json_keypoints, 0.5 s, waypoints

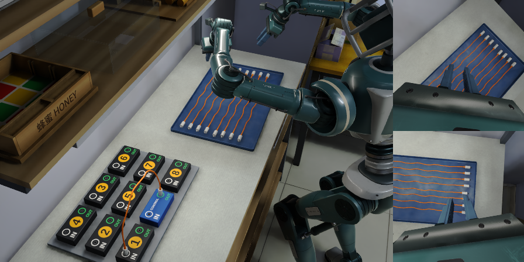R 604 27 1023, 39 34 -86, 80 -59 13, 24. L 597 282 1022, 48 -12 -87, -32 -95 -5, 24. Base. Camera -614 1096 1882, 65 -40 -65, -52 -85 0
{"right": {"points": [557.0, -13.0, 1125.6, 586.3, 40.2, 1019.9, 621.2, 14.6, 1025.6]}, "left": {"points": [539.7, 295.9, 1126.3, 590.1, 261.1, 1020.8, 604.2, 302.3, 1022.9]}, "base": [0.0, 0.0, 0.000]}

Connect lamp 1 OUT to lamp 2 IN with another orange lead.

{"right": {"points": [549.9, 15.6, 1069.2, 565.2, 20.0, 948.3, 606.0, 11.2, 961.0]}, "left": {"points": [447.7, 286.5, 1072.6, 450.1, 276.8, 951.1, 471.5, 314.5, 956.3]}, "base": [-0.1, 0.2, 0.000]}
